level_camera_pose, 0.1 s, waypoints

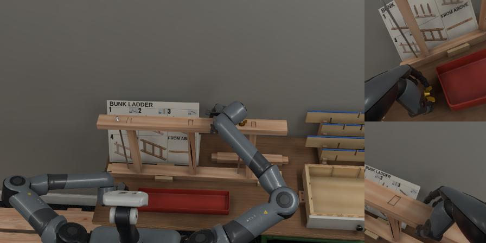R 59 1340 1226, -35 94 3, 10 1 99, 32, tips 16 15 124, 27 81 125, 6 45 64, -14 43 57. L -323 1674 1098, 20 98 0, 13 -3 -99, 20, tips 16 -21 124, 26 -72 125, 6 -44 69, -13 -41 62. Base. Camera 1692, -3 73 68, 100 5 0
R515835557465594503510501599032t500500500i500500500m500500500r500500500 L419918525520598500513497401020t500500500i500500500m500500500r500500500 B500500500

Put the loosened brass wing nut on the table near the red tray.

R515835556465594503509500600016t504533492i497467492 L414919527520598501519497402006t501495499i500506499
